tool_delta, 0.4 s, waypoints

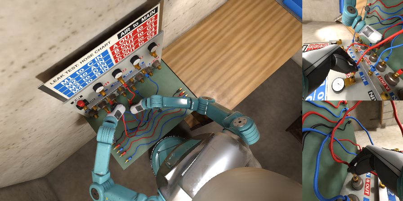R -114 1169 270, -35 81 47, -81 0 -59, 0, tips 13 38 125, 17 54 126, 7 45 62. L -197 972 220, -46 72 52, -75 0 -66, 0, tips 14 -39 125, 16 -57 127, 7 -45 63. Base. Camera 2104, 0 97 25, 100 0 0

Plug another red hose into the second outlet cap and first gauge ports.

R500500500t503514496i502485495m500500500 L500500500t503486496i502514495m500500501
